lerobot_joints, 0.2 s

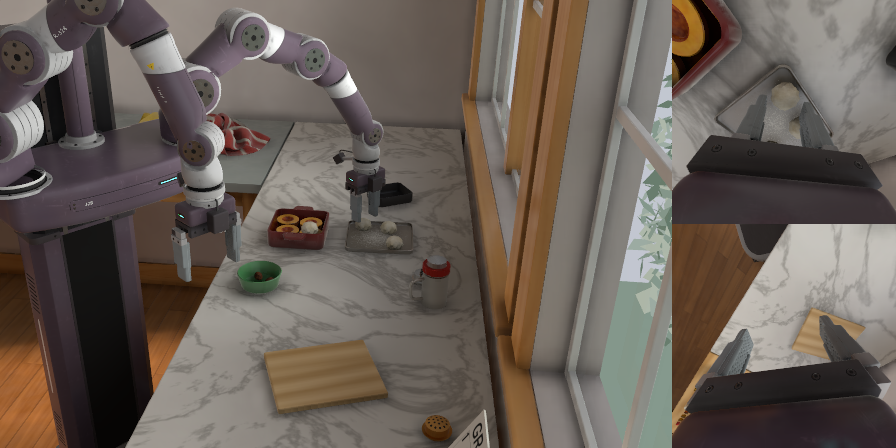R joints -36 32 10 114 0 24 36, 349 22 220, 0 0 -100, 0 100 0, 94. L joints 80 52 48 46 0 33 -85, 143 639 49, 0 1 -100, 9 100 1, 47. Torso joints 784. Base. Camera 1317 -605 854, -64 63 -44, 69 72 1
{"right_j1.pos": -35.9, "right_j2.pos": 31.9, "right_j3.pos": 10.0, "right_j4.pos": 114.4, "right_j5.pos": 0.1, "right_j6.pos": 23.8, "right_j7.pos": 35.8, "right_grip.pos": 100, "left_j1.pos": 79.6, "left_j2.pos": 52.5, "left_j3.pos": 48.5, "left_j4.pos": 45.5, "left_j5.pos": 0.2, "left_j6.pos": 32.9, "left_j7.pos": -84.7, "left_grip.pos": 50, "t1.pos": 784.3, "forward.pos": 0.0, "left.pos": 0.0, "turn_left.pos": 0.0}

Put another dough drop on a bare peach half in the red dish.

{"right_j1.pos": -35.9, "right_j2.pos": 31.9, "right_j3.pos": 10.0, "right_j4.pos": 114.4, "right_j5.pos": 0.1, "right_j6.pos": 23.8, "right_j7.pos": 35.8, "right_grip.pos": 100, "left_j1.pos": 79.7, "left_j2.pos": 52.8, "left_j3.pos": 48.4, "left_j4.pos": 45.4, "left_j5.pos": 0.2, "left_j6.pos": 32.7, "left_j7.pos": -84.7, "left_grip.pos": 50, "t1.pos": 784.3, "forward.pos": 0.0, "left.pos": -0.2, "turn_left.pos": 0.0}
